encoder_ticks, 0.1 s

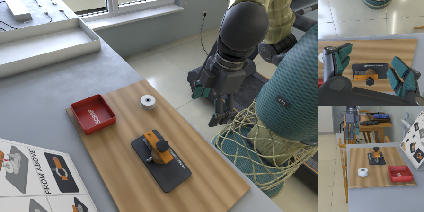R joints 151 11 41 100 -29 -66 54, 665 15 1016, 0 0 -100, 13 99 0, 94. Torso joints 425. Camera 980 260 1397, -36 -58 -73, -90 43 10
3769,2178,2512,3190,1718,1293,2664,94,425

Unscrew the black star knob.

3735,2142,2487,3110,1734,1279,2723,81,425
